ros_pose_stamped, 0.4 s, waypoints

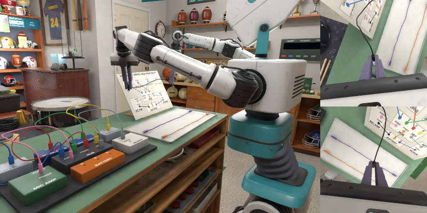R 586 -102 226, 9 6 -99, 53 -85 0, 10. L 629 185 226, 19 -28 -94, -83 -56 0, 11. Base. Camera -207 875 380, 65 -72 -23, -74 -67 1
right_pose: {position: {x: 0.5865, y: -0.1025, z: 0.2263}, orientation: {x: -0.960, y: -0.275, z: -0.052, w: 0.017}}
right_gripper: {position: 0.0105}
left_pose: {position: {x: 0.6294, y: 0.1847, z: 0.2263}, orientation: {x: 0.871, y: -0.461, z: 0.150, w: 0.080}}
left_gripper: {position: 0.0105}
base: {forward: 0.0000, left: 0.0000, turn_left: 0.000}

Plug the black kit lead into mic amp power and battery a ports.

right_pose: {position: {x: 0.5867, y: -0.1027, z: 0.2261}, orientation: {x: -0.960, y: -0.276, z: -0.052, w: 0.016}}
right_gripper: {position: 0.0001}
left_pose: {position: {x: 0.6292, y: 0.1845, z: 0.2243}, orientation: {x: 0.871, y: -0.462, z: 0.149, w: 0.080}}
left_gripper: {position: 0.0004}
base: {forward: 0.0000, left: 0.0001, turn_left: 0.000}
